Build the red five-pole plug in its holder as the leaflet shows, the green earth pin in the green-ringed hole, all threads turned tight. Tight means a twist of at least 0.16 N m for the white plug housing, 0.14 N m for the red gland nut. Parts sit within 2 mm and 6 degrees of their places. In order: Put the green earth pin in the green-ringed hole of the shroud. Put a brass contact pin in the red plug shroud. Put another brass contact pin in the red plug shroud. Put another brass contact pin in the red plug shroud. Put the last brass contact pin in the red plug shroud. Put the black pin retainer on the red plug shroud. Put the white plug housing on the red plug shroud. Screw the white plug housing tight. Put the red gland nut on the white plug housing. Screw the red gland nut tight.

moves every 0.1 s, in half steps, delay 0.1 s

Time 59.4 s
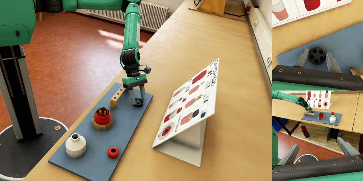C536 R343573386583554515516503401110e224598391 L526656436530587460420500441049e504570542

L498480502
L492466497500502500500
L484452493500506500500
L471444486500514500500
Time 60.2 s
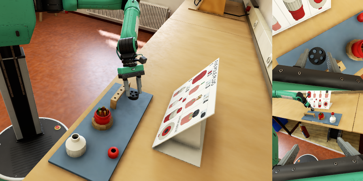C536 R343573386583554515516503401110e224598391 L516641430523587455411500455049e503568544

L425478456500536500500
L425482458500536500500
L427482461500536500500
L432484465500532502500
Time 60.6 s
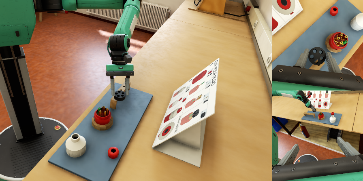C536 R343573386583554515516503401110e224598391 L498636418508587451401501485049e506565534

L444486470500526502500
L461490479500518500500
L477492488498512500500e502488478
L488494497e501490492
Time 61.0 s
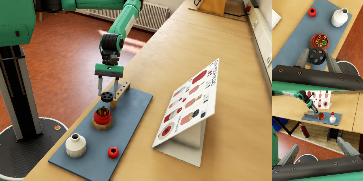C536 R343573386583554515516504401110e224598391 L487633412499587451400500502049e507562527

L496496502500502500500
hold
hold
hold
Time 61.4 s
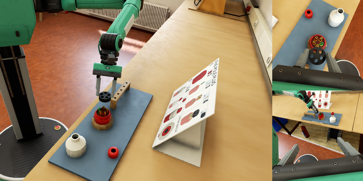C536 R343573386583554515516503401110e224598391 L486633411498587450400500504049e507562527

hold
L498500496
L499500486
L498500472
L497500462
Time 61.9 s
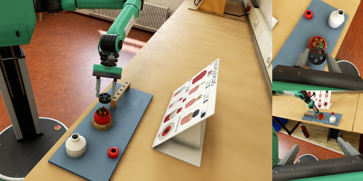C536 R343573386583554515516503401110e224598391 L487633409498587450400500504049e507562525

L497500458500498500500
L497500462
L498502476
L499504490
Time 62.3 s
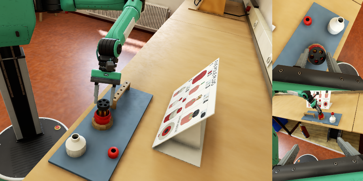C536 R343573386583554515516504401110e224598391 L486634400498587451400500503049e508561515

L500506498
L500508500
L498510502
L498512502
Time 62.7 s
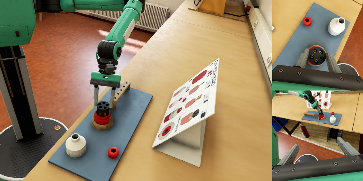C536 R343573386583554515516503401110e224598391 L486636399498587450400500503049e508561513

L498510502
hold
L500500502
hold
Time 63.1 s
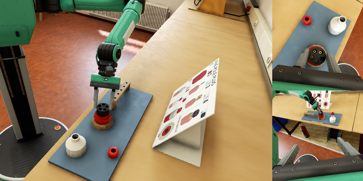C536 R343573386583554515516503401110e224598391 L486638399498587451400500503049e508562513

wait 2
L500500502
L500504502
L498508502
L498512502
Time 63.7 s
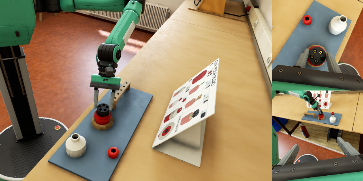C536 R343573386583554515516503401110e224598391 L486639399498587450400500503049e508562512

L500516504
L500516504
L500510502
L498504500498500500510
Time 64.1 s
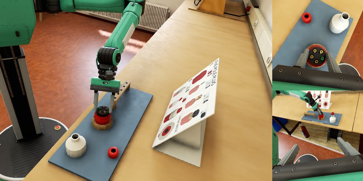C536 R343573386583554515516503401110e224598391 L486643399498587451400500503049e508564512

L498500502498500500509
hold
hold
hold
L500492502
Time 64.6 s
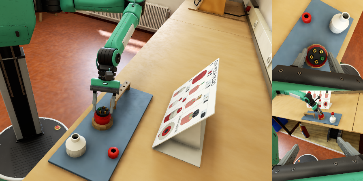C536 R343573386583554515516503401110e224598391 L486643399498586450400500503058e508564512

L498484500e499488492
L494478494504498500500
L489474485508498499508
L480478470514498499500
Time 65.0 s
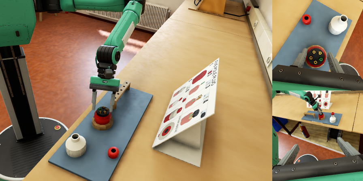C536 R343573386583554515516503401110e224598391 L485639397499588453400500502063e508561509

L471484452522498500512
L464498437528498498500
L459506427532498498509
L455508423534498500500
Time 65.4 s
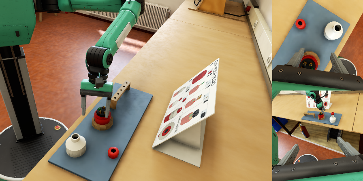C536 R343573386583554515516504401110e224598391 L478638383500596472400500501084e504556484

L453508424534496500506e440494353
L459506435530496498500
L466504447524498498500
L479502464516500499500
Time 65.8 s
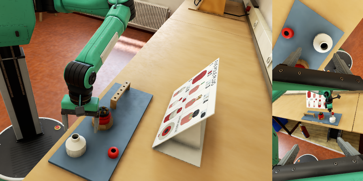C536 R343573386583554515516504401110e224598391 L469640368500600495400500498090e491556457

L487500479510500501500
L496500494
L500500502500500500503
hold
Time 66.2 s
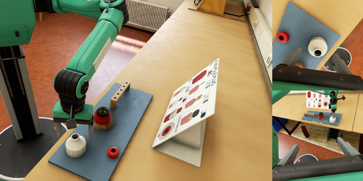C536 R343573386583554515516504401110e224598391 L467640365500600500400500498090e488557452

hold
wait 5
L502498504
hold
L502498504
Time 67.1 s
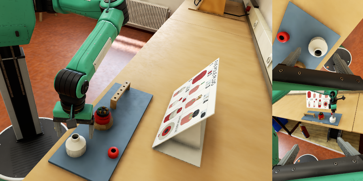C536 R343573386583554515516504401110e224598391 L467640365500600500400500499093e488557452

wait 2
L502508504500498500497
L500522504500498500495
L498540504
L500554504
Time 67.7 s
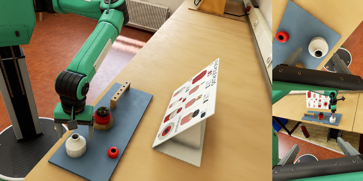C536 R343573386583554515516504401110e224598391 L467644365500600500400500498088e488560451

L500556504
L500546504
L500530504
L500516504500500500497
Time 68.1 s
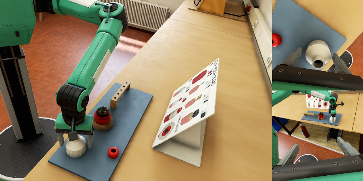C536 R343573386583554515516504401110e224598391 L467654365500600500400500498088e487565450

L500506504500500500497
hold
hold
L502498502500500500460
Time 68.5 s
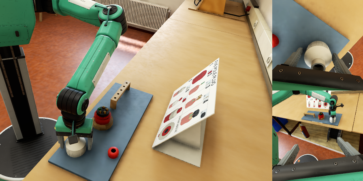C536 R343573386583554515516504401110e224598391 L467657365500600500400500498085e487566450

L500498502500500500460
L500498504500500500460
L500498504498500500490
L502498502498500500490
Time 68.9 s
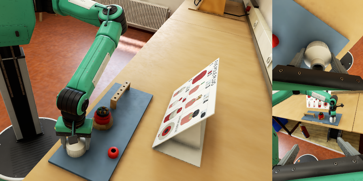C536 R343573386583554515516504401110e224598391 L467657365500600500400500498068e487566450

L502498502500500500490
hold
hold
hold
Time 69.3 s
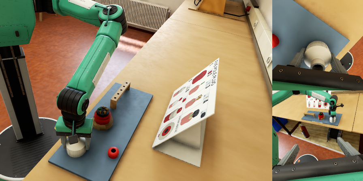C536 R343573386583554515516504401110e224598391 L467657365500600500400500498067e487566450

hold
L500490504
L500482504
L500468506
L501454510500496500500e503472508
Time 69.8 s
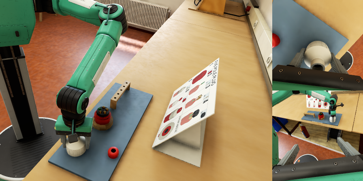C536 R343573386583554515516504401110e224598391 L467655365500600500400500498067e487565450

L505438520500492500500e509460517
L508432531500486500500
L511436543500478500500
L512448553500474502500
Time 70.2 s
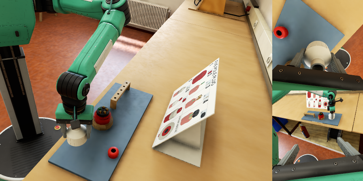C536 R343573386583554515516504401110e224599391 L468641370501600499401501489067e491555458

L514464557500470502500
L516480561502468500500
L515492563502468500500
L515496563500466500500
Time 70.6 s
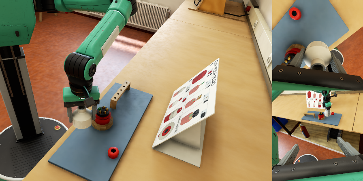C536 R343573386583554515516504401110e224598391 L471635383500600500406500466067e497550470

L515498565500466500500
L513498565500466500500
L515498565500466500500e516492551
L515500563502468502500e514492551
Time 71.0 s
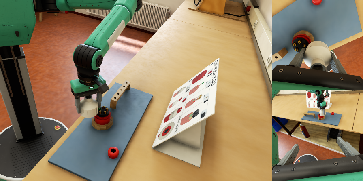C536 R343573386583554515516504401110e224598391 L474635395501600499416500445067e501550479

L512498553502472502500
L509498545500476500500
L508498533500484500500
L504500522500490500500
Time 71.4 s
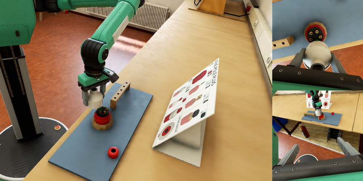C536 R343573386583554515516504401110e224598391 L476635407500600499431500428067e504548491

hold
L500498504
hold
hold
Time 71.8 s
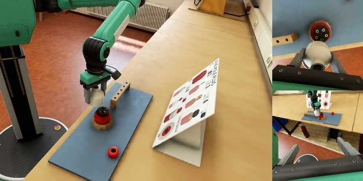C536 R343573386583554515516504401110e224598391 L477635409500600500434500425067e504549493

hold
hold
hold
L498498500
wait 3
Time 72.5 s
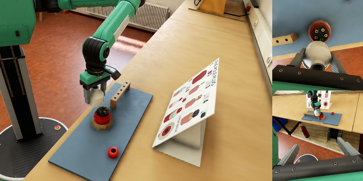C536 R343573386583554515516504401110e224598391 L477635409500600500434500425067e504549493

L506498498
L513498491
L521500481
L530502474
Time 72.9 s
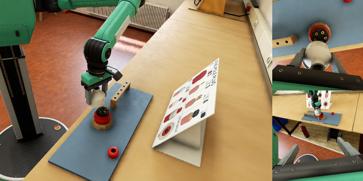C536 R343573386583554515516503401110e224598391 L479635407500600500434500425067e504549492

L532504472
L528504476
L517508485
L508512495
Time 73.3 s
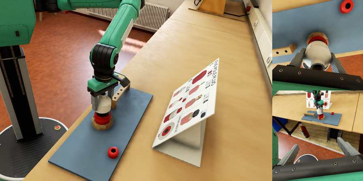C536 R343573386583554515516504401110e224598391 L486637401500600500434500425067e504551488

L504514500
L500516502
L498516502
L500512502
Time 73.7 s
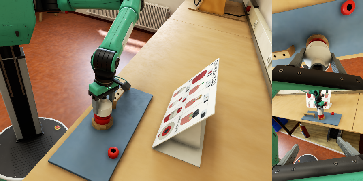C536 R343573386583554515516503401110e224598391 L486640401500600500434500425067e504552487

L500508502
L500504502
L500502502
hold
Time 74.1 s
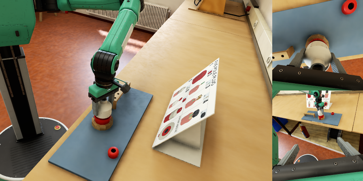C536 R343573386583554515516503401110e224598391 L486642401500600500434500425067e504553486

hold
L500502502500544498500e498498496
L500500502500588498500
L500500502500604498500
L502500502500606498500e500504498
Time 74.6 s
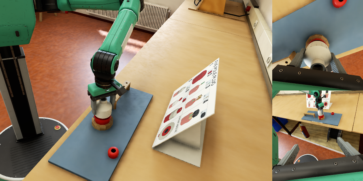C536 R343573386583554515516504401110e224598391 L486642401500600500413500450067e504553486

L502500502498604500500
L502500502498604498500
L502500502498604498500
L504500502498604498500e500504498
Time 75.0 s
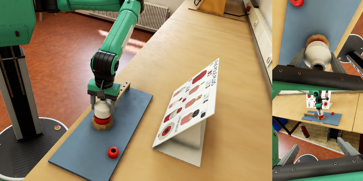C536 R343573386583554515516503401110e224598391 L486642401500600500404500529067e504555486

L504500502498604498500
L504500502498604498500
L504500500498604498500e500504498
L504500500498604498500
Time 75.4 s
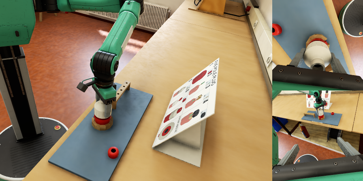C536 R343573386583554515516503401110e224598391 L486642401500600501454499589067e504557487

L504500500498604500500
L504500500496604500500e500506498
L504500500496604498500
L502500498496606498500
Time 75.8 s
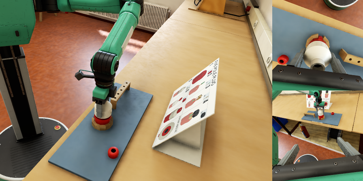C536 R343573386583554515516503401110e224598391 L486642401500600501542499591067e505558487

L502500498498604500500e500506498
L502500500498602500500
L502502500498604500500
L502500500498598498500e498502494
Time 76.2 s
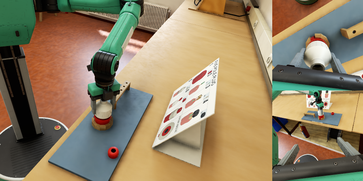C536 R343573386583554515516503401110e224598391 L486642401500600501591500542067e505559488

L500500500498560498500
hold
L500500500498502500500
hold
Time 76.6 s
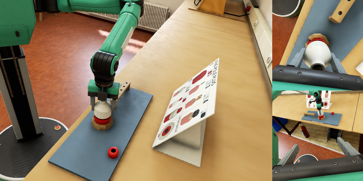C536 R343573386583554515516503401110e224598391 L486642401500600501600500497067e505559488

L500498502500500500500
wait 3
L500498502500500500510
hold
hold
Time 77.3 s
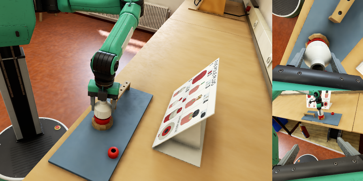C536 R343573386583554515516504401110e224598391 L486642401500600501600500496068e505559488

hold
L500500502500496500500
L500500502498462500500
L500500500498418500500
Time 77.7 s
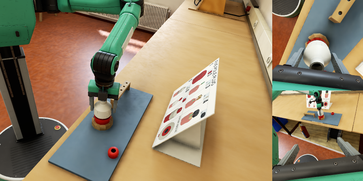C536 R343573386583554515516504401110e224598391 L486642401500600501600500502077e505559488

L500500500500398500500e498494496
L498498502500394500500
L498498502500390500500
L500498502500390502500e498496496
